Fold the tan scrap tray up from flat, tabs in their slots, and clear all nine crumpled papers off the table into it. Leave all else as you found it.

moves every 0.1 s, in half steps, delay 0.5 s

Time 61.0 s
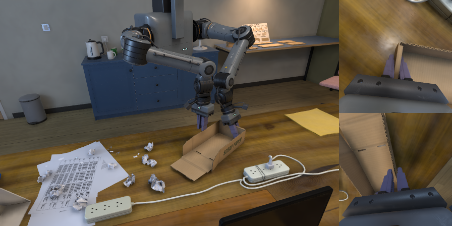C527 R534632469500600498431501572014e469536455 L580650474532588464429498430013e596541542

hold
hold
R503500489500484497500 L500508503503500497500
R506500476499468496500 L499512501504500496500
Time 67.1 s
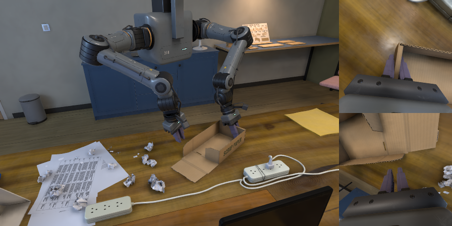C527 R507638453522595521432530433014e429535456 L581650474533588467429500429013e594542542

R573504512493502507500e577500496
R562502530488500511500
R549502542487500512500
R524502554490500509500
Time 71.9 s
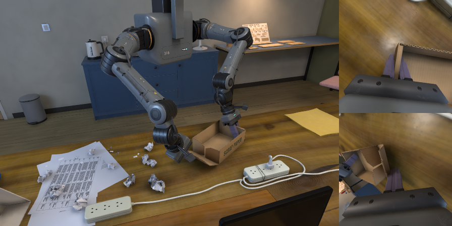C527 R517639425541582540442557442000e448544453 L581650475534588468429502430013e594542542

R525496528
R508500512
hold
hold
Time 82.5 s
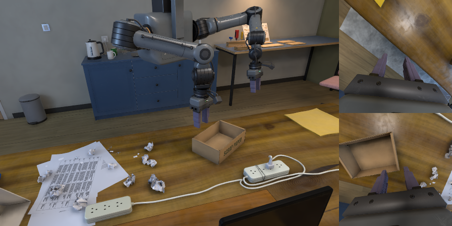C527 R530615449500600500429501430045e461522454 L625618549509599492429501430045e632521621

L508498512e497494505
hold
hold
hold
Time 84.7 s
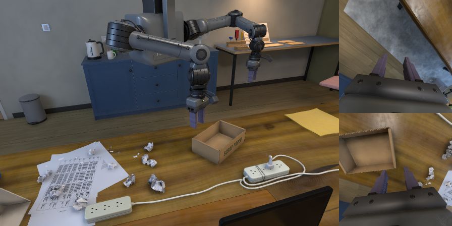C527 R525615450500600500434500425045e457522449 L627614582499600500435499424045e610525650

hold
R481512479500508500540e486492499
R456526457500514500540e468494497
R441532443500518500540e454508493
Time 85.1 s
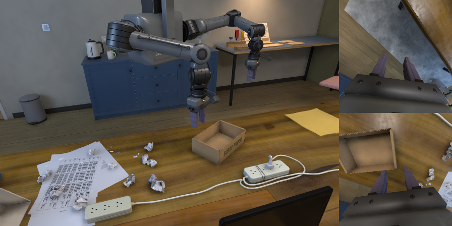C527 R527615450500600500435501424045e457522449 L628613582500600500435500424045e609525650

R438534437500520500540e449520492
R438536437500522500540e448526493
R438536437500522500540e452530495
R435538437500522500528e455524498
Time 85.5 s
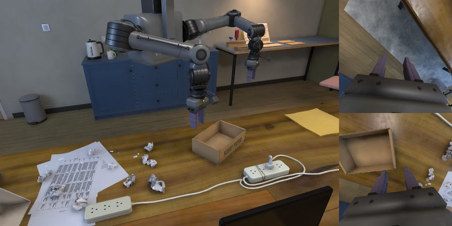C527 R525616448500600500433500426045e456521449 L628613582500600500435500424045e609525650

R437536436497522500500e462520499
R437536436499520501500
R437536436500520500500
R435538437500522500500
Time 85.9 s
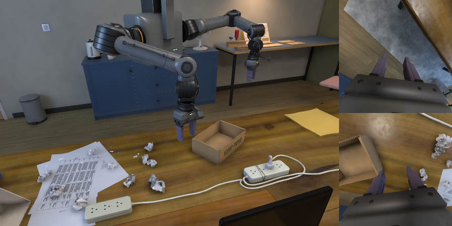C527 R512623435500600501423501437066e445525447 L628613582500600500435500424045e609525650

R437536439500522500500
R445532445499518499500
R453526454497516500500
R473514473
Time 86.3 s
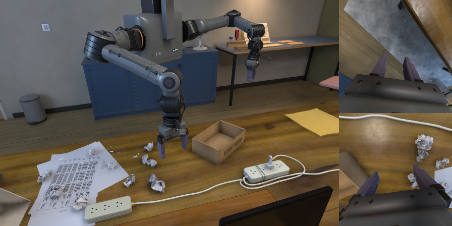C527 R498631421500600500413500450094e437530447 L628613582500600500435500424045e609525650

R492506491
R501500499500500500500
hold
R500504500
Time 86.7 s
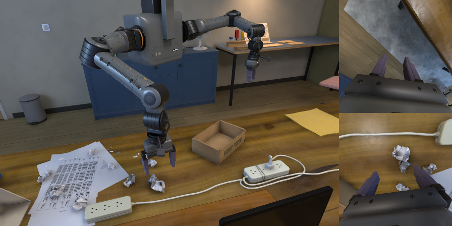C527 R484639407500600501407501464094e432535447 L628613582500600500435500424045e609525650

R500524500
R500546500
R501556501
R501552501e520524498
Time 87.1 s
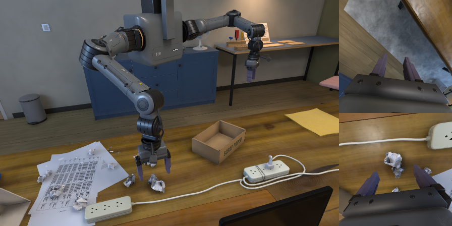C527 R481641404500600500405500468094e432536447 L628613582500600500435500424045e609525650

R500532500e514512498
hold
hold
hold
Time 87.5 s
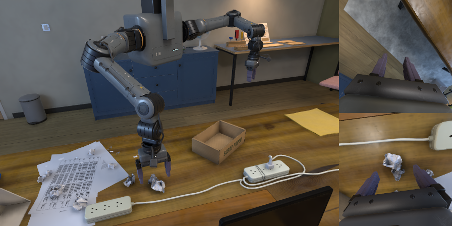C527 R481646404500600500405500468094e434539447 L628613582500600500435500424045e609525650

hold
hold
hold
hold
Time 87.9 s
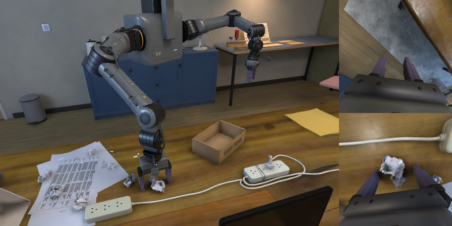C527 R481654404500600500405500468094e437542447 L628613582500600500435500424045e609525650

hold
R500500500500500500460
R500500500500500500460
R500500500500500500460
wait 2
R500500500500500500460
R500500500500500500460
R500500500500500500460
R500500500500500500460
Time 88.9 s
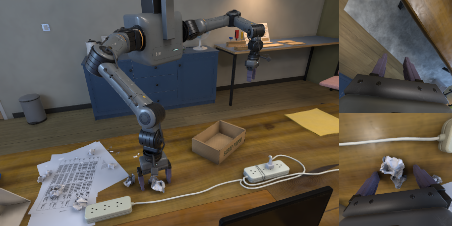C527 R481654404500600500405500468094e437542447 L628613582500600500435500424045e609525650

R500500500500500500460
R500500500500500500460
R500500500500500500490
R500494500500500500490
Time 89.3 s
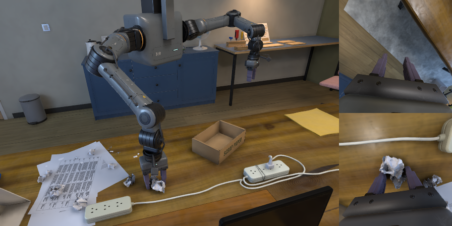C527 R481654404500600500405500468054e437542447 L628613582500600500435500424045e609525650

R500484500500500500490
R503464500500500500490
R505440503500502500490
R523434517500504500490
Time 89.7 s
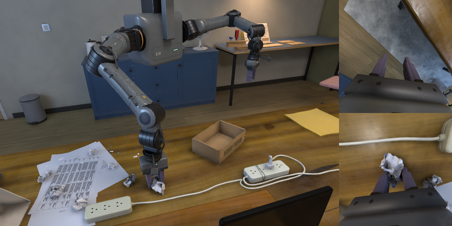C527 R481654404500600500405500468035e437542447 L628613582500600500435500424045e609525650

R550446538500510500490
R574462555500514500490
R583474562501516501500e540486496
R583478562501516501500
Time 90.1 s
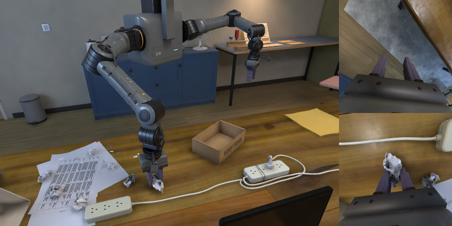C527 R481650404500600500405500468027e435540447 L628613582500600500435500424045e609525650

R582478561500516500500
R582478561501516499500
R582478561501514499500
R582480561500514500500
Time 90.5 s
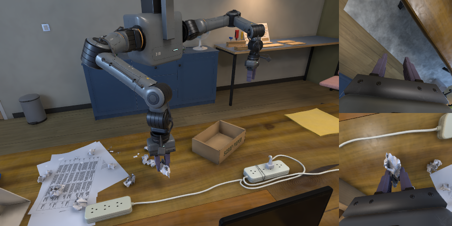C527 R491638411501600499403500475025e435535447 L628613582500600500435500424045e609525650

R582484561500516500500e566494508
R579490561500516500500e570498512
R578494559500516500500e569502514
R575498559501516499500e567504518
